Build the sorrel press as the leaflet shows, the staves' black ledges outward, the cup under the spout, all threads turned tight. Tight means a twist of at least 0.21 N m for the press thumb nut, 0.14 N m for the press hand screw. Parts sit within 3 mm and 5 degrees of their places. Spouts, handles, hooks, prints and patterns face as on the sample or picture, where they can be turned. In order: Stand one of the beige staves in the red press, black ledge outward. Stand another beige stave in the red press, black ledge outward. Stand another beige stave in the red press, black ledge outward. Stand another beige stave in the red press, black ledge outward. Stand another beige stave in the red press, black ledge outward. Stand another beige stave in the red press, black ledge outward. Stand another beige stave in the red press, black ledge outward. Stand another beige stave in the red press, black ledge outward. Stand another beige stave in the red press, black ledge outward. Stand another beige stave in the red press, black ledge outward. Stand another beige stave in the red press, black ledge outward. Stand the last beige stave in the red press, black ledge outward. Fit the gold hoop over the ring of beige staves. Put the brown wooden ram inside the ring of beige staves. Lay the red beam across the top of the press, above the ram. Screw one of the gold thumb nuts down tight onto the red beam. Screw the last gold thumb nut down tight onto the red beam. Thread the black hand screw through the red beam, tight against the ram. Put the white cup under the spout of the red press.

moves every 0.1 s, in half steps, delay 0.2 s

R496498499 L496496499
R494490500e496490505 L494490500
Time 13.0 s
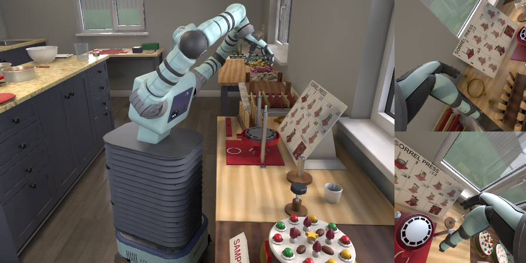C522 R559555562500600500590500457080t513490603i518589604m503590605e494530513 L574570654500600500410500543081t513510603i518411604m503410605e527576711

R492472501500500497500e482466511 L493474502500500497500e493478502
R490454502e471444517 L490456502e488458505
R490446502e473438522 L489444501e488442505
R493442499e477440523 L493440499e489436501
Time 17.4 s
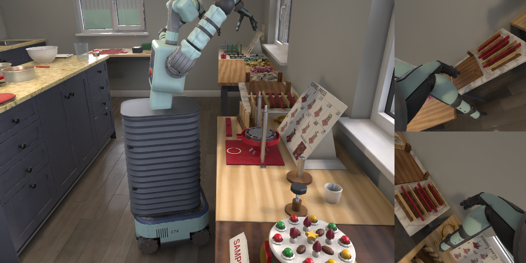C522 R565534698500600500598500520080t513490603i518589604m503589605e528501620 L522548781500600500402500480081t513510603i518411604m503410605e443549796

R494528422506532500500t500512500i500489500m500488500
R494534422506544500500t500511500i500489500m500488500
R494534431506552500500t500511500i500489500m500488500
R496534441507554501500t500512500i500489500m500488500
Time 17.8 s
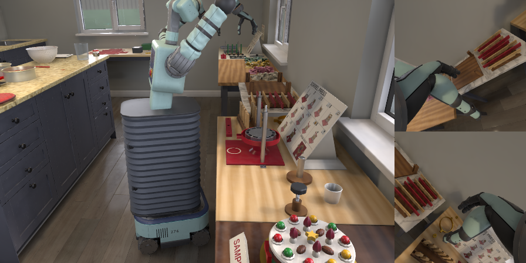C522 R564539685500600503600500502058t513504605i518574606m503575605e528500609 L522548782500600500402500480081t513510603i518411604m503410605e443549796

R495532448506554500500t500505500i500498500m500499500
R495530448506556500500t501518497i500490498m500495499
R495530448505556497500t500501500i500497500m500497500
R494532449505556497500t500502500i500497500m500498500
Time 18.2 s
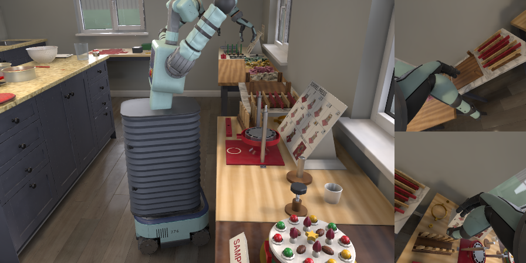C522 R564546673503600508593500463037t513515605i518564606m503565605e527499604 L522548782500600500402500480081t513510603i518411604m503410605e443549796

R494532449505556497500t501514496i500489497m500493498
R494534449504554495500t500499500i500501500m500499500
R495534451502554494500i500503501
R494534452502554494500
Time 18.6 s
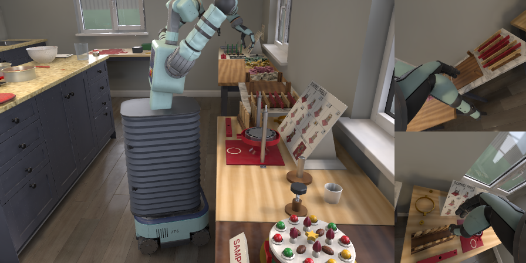C522 R563554662510599510569501428018t513526603i518555604m503559604e527499602 L522548782500600500402500480081t513510603i518411604m503410605e443549796

R493534454502554494500
R494536455502556494500
R494538455501556493500
R494538455501554493500
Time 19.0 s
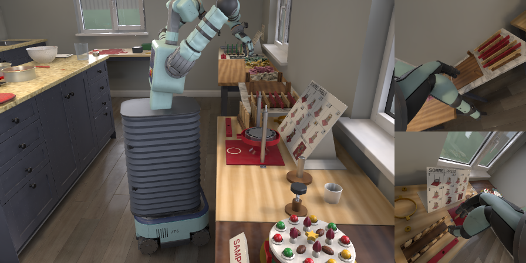C522 R562562652518598507534500406029t513519604i518560606m503561605e529501601 L522548782500600500402500480081t513510603i518411604m503410605e443549796

R496538456501554493500
R496538456500554494500
R494540458498554493500
R496540459498554493500
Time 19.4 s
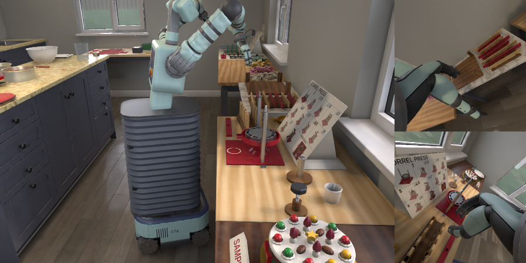C522 R562571642524597499493501400029t513519604i518561606m503561605e534506600 L522548782500600500402500480081t513510603i518411604m503410605e443549796

R497540460498554493500e533544484
R496542462497556495500
R496544462497554495500
R498544463495554493500
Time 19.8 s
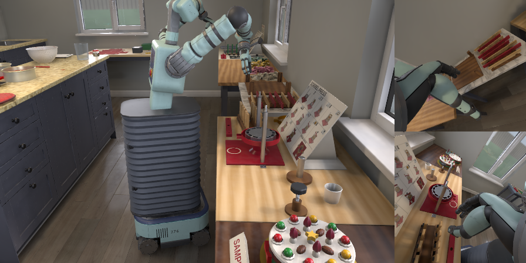C522 R562580633526595486453500412029t513519604i518561606m503561605e540514597 L522548782500600500402500480081t513510603i518411604m503410605e443549796

R498546466494554495500
R496546468495554496500
R498548469495554496500
R499552467493554496500
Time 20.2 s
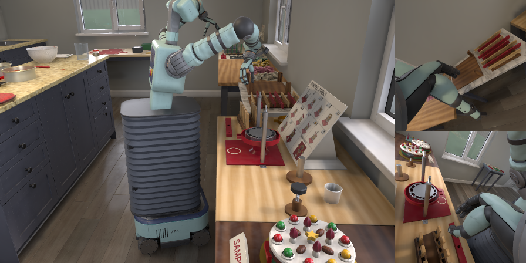C522 R561591626521594472421500439029t513519604i518561606m503561605e546524592 L522548782500600500402500480081t513510603i518411604m503410605e443549796

R498556469494554498500
R499568470494550498500
R500578473494544498500
R499576480496530499500
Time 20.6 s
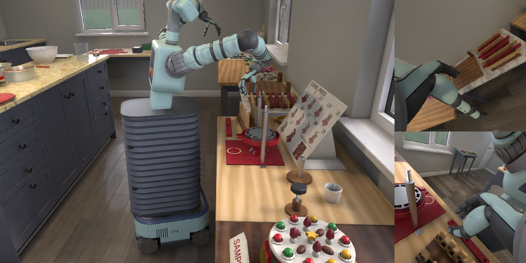C522 R561603619510592461403500476029t513519604i518561606m503561605e549536585 L522548782500600500402500480081t513510603i518411604m503410605e443549796

R498566487498516499500
R497548495
R497530497
R497512500
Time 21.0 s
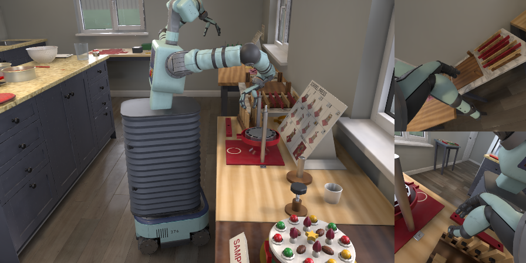C522 R561620615502590457400500495029t513519604i518561606m503561605e552549581 L522548782500600500402500480081t513510603i518411604m503410605e443549796

hold
R498498499
hold
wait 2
R497496497
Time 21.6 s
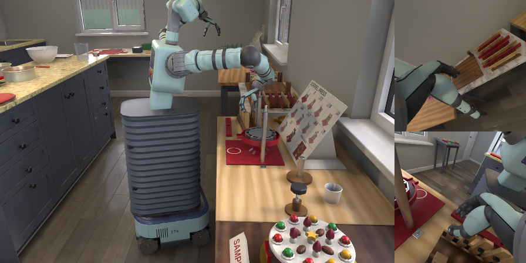C522 R561623615503590458400500495029t513519604i518561606m503561605e552552581 L522548782500600500402500480081t513510603i518411604m503410605e443549796

R497494497
hold
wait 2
R497510500t500504500i500493499m500495500
R496522502502502501500
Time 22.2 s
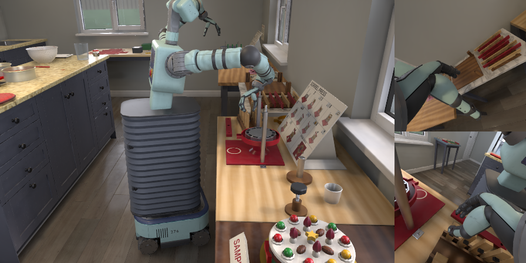C522 R560622615503590458400500495029t513519604i518561606m503561605e552552581 L522548782500600500402500480081t513510603i518411604m503410605e443549796

R496528502t500504500i500494500m500495500
R494530500t500504500i500496500m500495500
R493526502i500496500m500495500
R496518502t500503500i500495500m500495500
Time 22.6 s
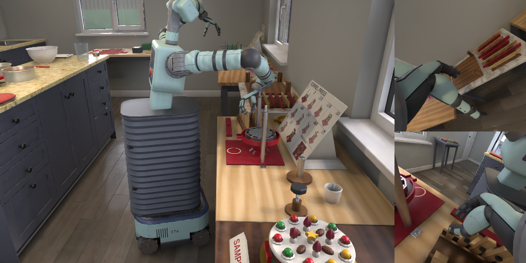C522 R560627616501591458400500496020t513522604i518554605m503556605e553555581 L522548782500600500402500480081t513510603i518411604m503410605e443549796

R497508500t500503500i500495500m500495500
Rt500504500i500495500m500495500
Rt500504500i500495500m500495500
Rt500502500i500495500m500495500
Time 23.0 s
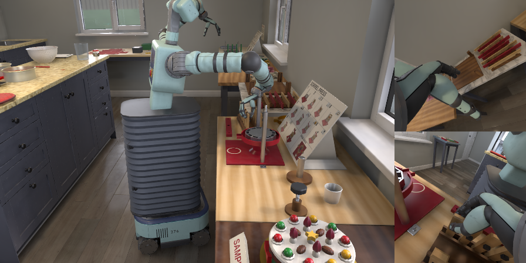C522 R559631616502591458400500496011t513525604i518549605m503550605e553558582 L522548782500600500402500480081t513510603i518411604m503410605e443549796

Ri500498499m500499499
R498496499t500508498i499496498m500499499
R500482497t501514496i499493497m500498498
R498462496500502500500t501515495i499492497m500496498
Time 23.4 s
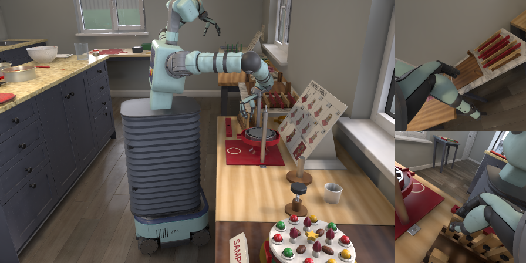C522 R559631617502591458400500496007t513526605i518546606m503546606e553558582 L522548782500600500402500480081t513510603i518411604m503410605e443549796

R494438489500508500500i500490496m500494497
R490422478500516500500m500494498
R486426461500530500500
R481440449500544500500m501495498
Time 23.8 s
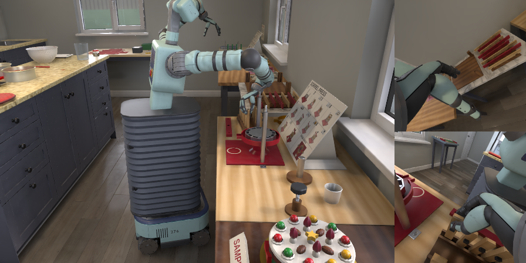C522 R559624616501591458400500498005t513529604i518546606m503547605e552553580 L522548782500600500402500480081t513510603i518411604m503410605e443549796

R481454440499550502500
R482462436499552502500
R483468435499554502500
R486474431500554500500
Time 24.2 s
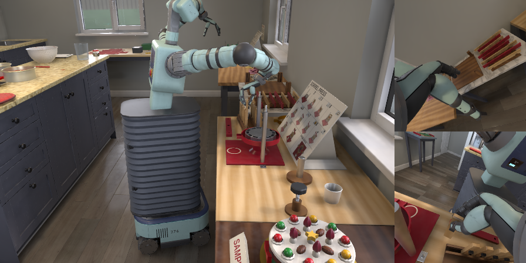C522 R555610606489591460404500527005t513528604i519545605m503546606e543547565 L522548782500600500402500480081t513510603i518411604m503410605e443549796

R490478430500552500500
R492480427499552502500
R495484427499552502500
R501488426500552500500
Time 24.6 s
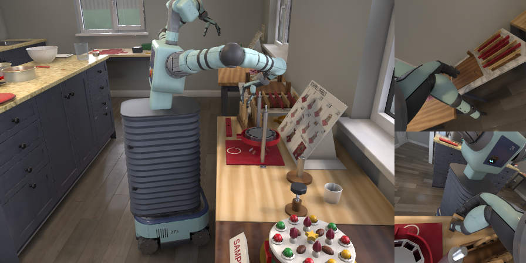C522 R552605591474591468423500563005t513528604i519545605m504546606e528545551 L522548781500600500402500480081t513510603i518411604m503410605e443549796

R506490426500552500500
R511492427500552500500
R514496427498550499500
R518498428497550500500t502514495
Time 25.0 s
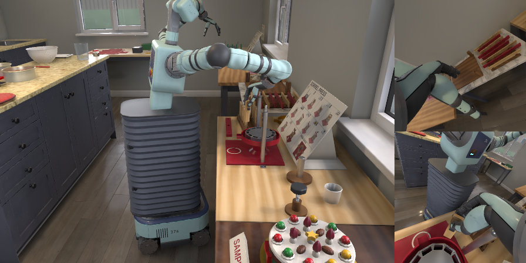C522 R552602575462591481454499589005t513528604i519545605m504546606e516544543 L522548781500600500402500480081t513510603i518411604m503410605e443549796

R522502429499548502500
R524506430500542500500
R523510438498528499500
R521516449498516499500
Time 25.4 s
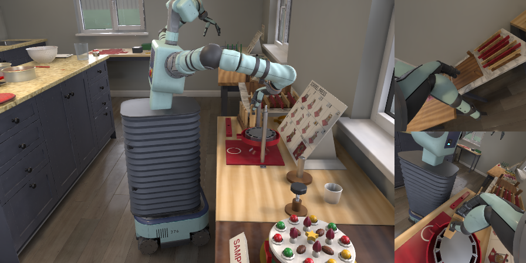C522 R557602560457590497491499600005t513528604i519545605m504546606e511545540 L522548781500600500402500480081t513510603i518411604m503410605e443549796

R512520471498508499500
R504518490
R498510499
R497502500
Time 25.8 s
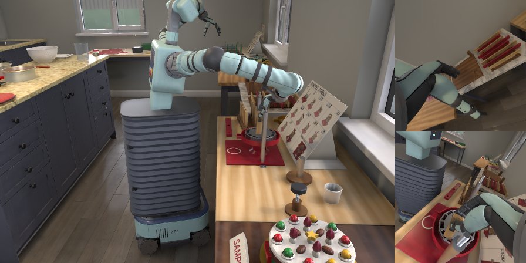C522 R561606549458590504507499600005t513528604i519545605m504546606e513547541 L522548781500600500402500480081t513510603i518411604m503410605e443549796

hold
hold
R500498500
R504500501501502498500
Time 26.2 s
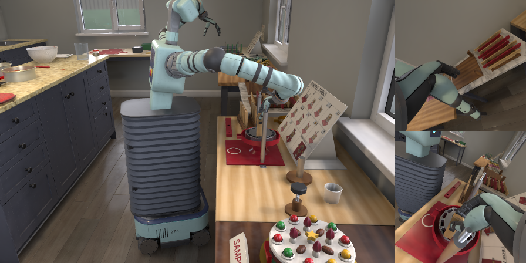C522 R561607549458591503507500600005t513528604i519545605m504546606e514548541 L522548781500600500402500480081t513510603i518411604m503410605e443549796

R508500499
R508498499503502497500
R507500501503502497500
R506500500503502497500
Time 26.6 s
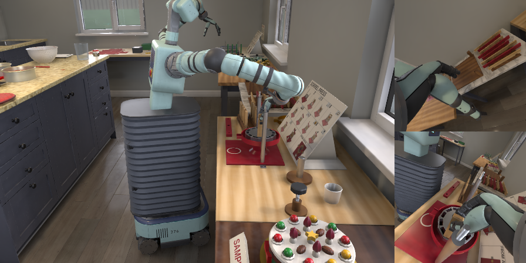C522 R563608549458591504508500600005t513528604i519545605m504546606e515548541 L522548781500600500402500480081t513510603i518411604m503410605e443549796

R503502500501502498500
R502506501
R499508502
R497508500
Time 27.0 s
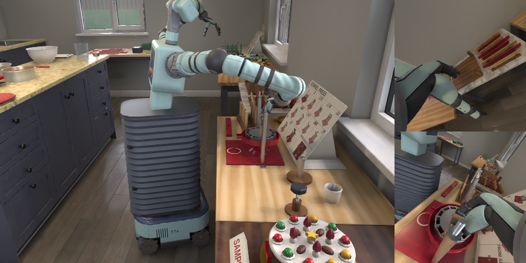C522 R564609549460591506509498600005t513528604i519545605m504546606e516549542 L522548781500600500402500480081t513510603i518411604m503410605e443549796

R497508500
R497506500
R497506500
R499508502
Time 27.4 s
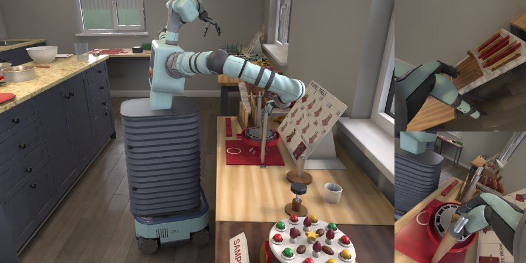C522 R564611549460591506509498600005t513528604i519545605m504546606e517550542 L522548781500600500402500480081t513510603i518411604m503410605e443549796

R499508502t503514495i498490496m500494497
R498508499
R498504499
R497500500
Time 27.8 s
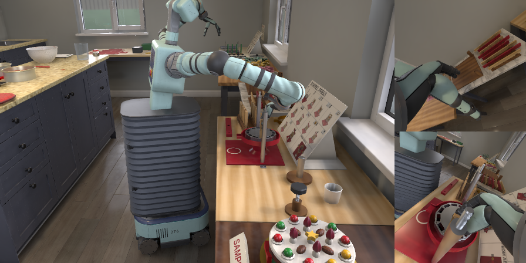C522 R565614549460591506509498600005t514528604i519545605m504546605e517551542 L522548781500600500402500480081t513510603i518411604m503410605e443549796

hold
hold
hold
hold
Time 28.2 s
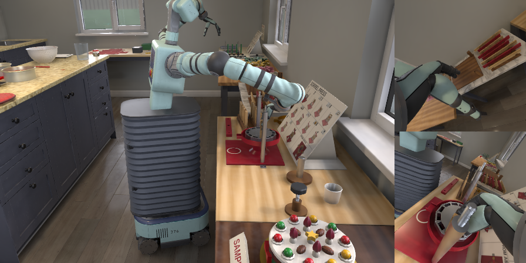C522 R564614549460591506509498600005t514528604i518546605m503546605e518551542 L522548781500600500402500480081t513510603i518411604m503410605e443549796

hold
R499498502
Rt501514496
hold
R497498500
hold
Rt501511496i499493497m500497498
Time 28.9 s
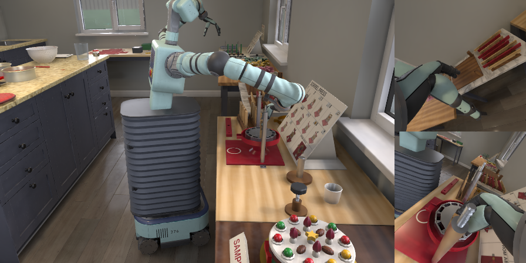C522 R565614549460591506509498600005t514528605i518545605m503546605e518551542 L522548781500600500402500480081t513510603i518411604m503410605e443549796

Rt500504499i500498499m500499499
R497496500t500499500i500501500m500501500
R497494500t500499500i500501500m500501500
R497492500t500498500i500502500m500502500
R497480500t500498500i500502500m500502500
R499464502t500495500i500507500m500507500
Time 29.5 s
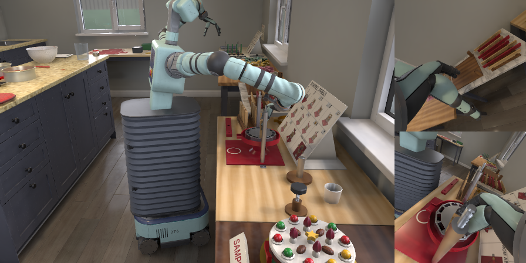C522 R564614549460591506509498600009t514526605i518547606m503547605e517551542 L522548781500600500402500480081t513510603i518411604m503410605e443549796

R499448502t500490500i500512500m500512500
R497438503t499493500i500511500m500511500
R492448512t499497500
R486464525500496500500
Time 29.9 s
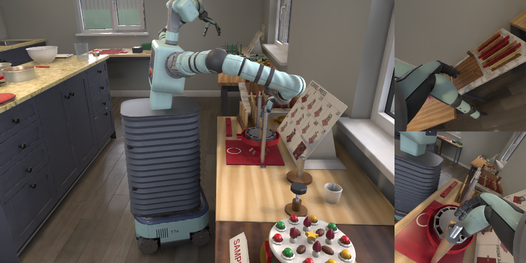C522 R565606549460591506509498600024t513519605i518556606m503556605e516549541 L522548781500600500402500480081t513510603i518411604m503410605e443549796

R478480552500484497500
R469492574501474493500
R467496586501462490500
R469500587502452489500
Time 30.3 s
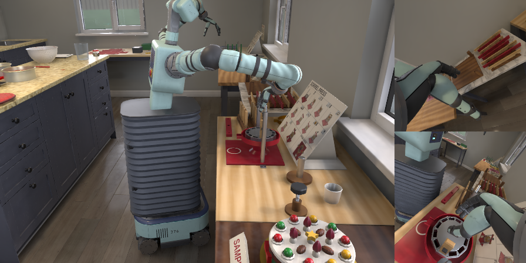C522 R561600557461592502501498600030t513518605i518561606m503561605e511545540 L522548781500600500402500480081t513510603i518411604m503410605e443549796

R473504585503448487500
R476508582505446488500e526496512
R478508582505446488500
R484508582508448488500
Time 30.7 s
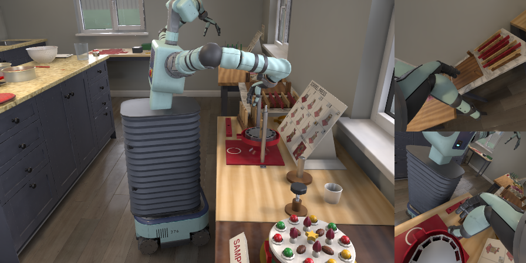C522 R555601576471595490466499594030t513518605i518561606m503561605e510544540 L522548781500600500402500480081t513510603i518411604m503410605e443549796

R487510582509448489500
R490512581509448489500
R495514581511448491500
R498514581511448494500
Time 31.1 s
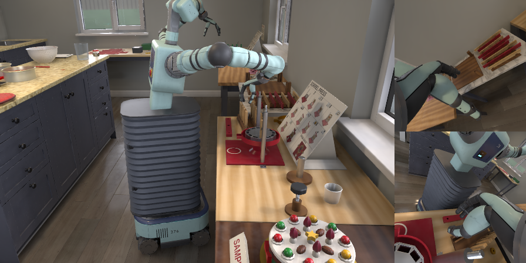C522 R553603593485598486431500573030t513518605i518561606m503561605e518544544 L522548781500600500402500480081t513510603i518411604m503410605e443549796

R502516579511448494500e566506552
R504518578512448492500
R508518576514448493500
R511520576512448495500
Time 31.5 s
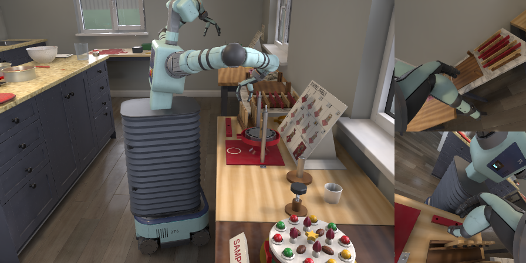C522 R553607611495599489408499540030t513518605i518561606m503561605e532546554 L522548781500600500402500480081t513510603i518411604m503410605e443549796

R515526577511454496500
R516532573510464498500
R512538556507478498500
R508540536504490498500
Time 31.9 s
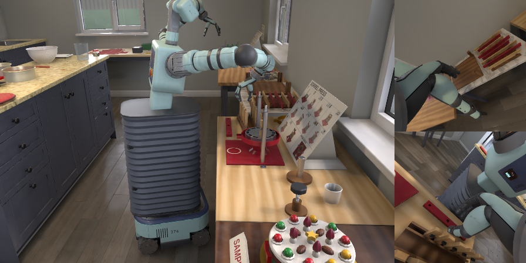C522 R557613629500600497400500504030t513518605i518561606m503561605e546549569 L522548782500600500402500480081t513510603i518411604m503410605e443549796

R504534517503496500500
R500524503
R498512496
hold
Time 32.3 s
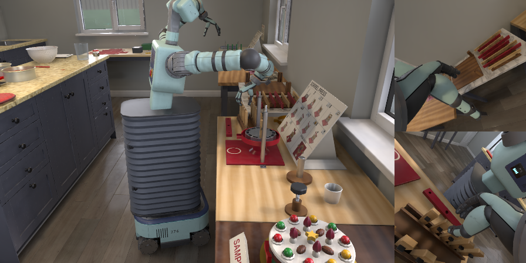C522 R558622636500600500400500495030t513518605i518561606m503561605e552555579 L522548782500600500402500480081t513510603i518411604m503410605e443549796

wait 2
R498498499
R498500499t500504500i500496500m500497500
R498508499t500507500i500494500m500495500
R498518499i500494500m500495500
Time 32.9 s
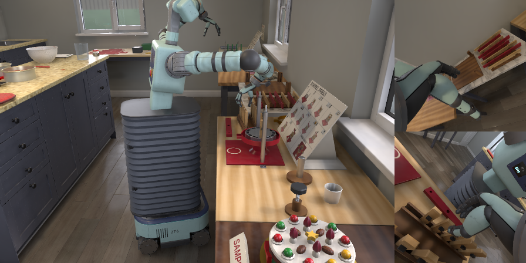C522 R558623636500600500400500496030t513518605i518561606m503561605e552556579 L522548782500600500402500480081t513510603i518411604m503410605e443549796

R498526496t500506500i500494500m500495500
R498530496498498499500t500505500i500494500m500495500
R498524499t500505500i500494500m500495500
R498516499t500505500i500494500m500495500
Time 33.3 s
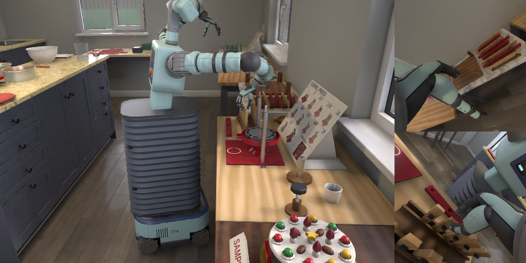C522 R558627636500600500400500496017t513525605i518554606m503555605e552558579 L522548782500600500402500480081t513510603i518411604m503410605e443549796

R498508499501500498500t500505500i500493500m500495500
Rt500501499i500498499m500495500
Rt500504499i500496499m500499500
Rt501510497i499494498m500499499
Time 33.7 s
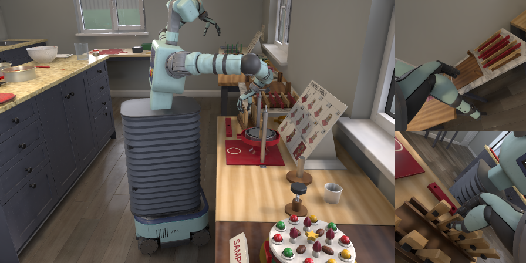C522 R559631636501600499400501495007t513529605i518548606m503550605e553560580 L522548782500600500402500480081t513510603i518411604m503410605e443549796

Rt501515495i499491497m500498498
R500494497t502517494i499489495m500496497
R498480499
R498460499t502515495
